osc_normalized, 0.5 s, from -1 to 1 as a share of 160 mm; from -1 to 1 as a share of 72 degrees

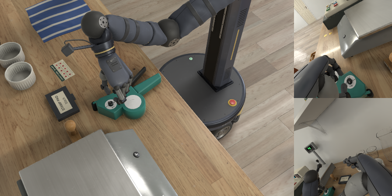R 555 -53 271, 7 95 -29, 99 -5 9, 96, tips 15 -12 123, 21 106 124, 4 106 125, -13 107 122, -28 104 102. L 632 304 65, 17 2 -98, 19 -98 1, 11, tips 17 -28 105, 18 -65 107, 6 -43 74, -10 -40 66, -21 -39 59. Camera 820 854 857, -28 -51 -81, -85 52 -3

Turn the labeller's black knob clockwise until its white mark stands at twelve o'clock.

[0.000, 0.000, 0.000, 0.000, 0.000, 0.000, -1.00, 0.000, 0.000, 0.000, 0.000, 0.000, 0.000, 0.000, 0.000, 0.000, 0.000, 0.000, 0.000, 0.000, 0.000, 0.000, 0.037, 0.003, -0.153, -0.016, 0.123, -0.013, 0.94, 0.000, -0.019, 0.015, 0.001, 0.010, 0.018, 0.000, 0.001, 0.013, -0.001, 0.000, 0.015, 0.000, 0.000, 0.000]
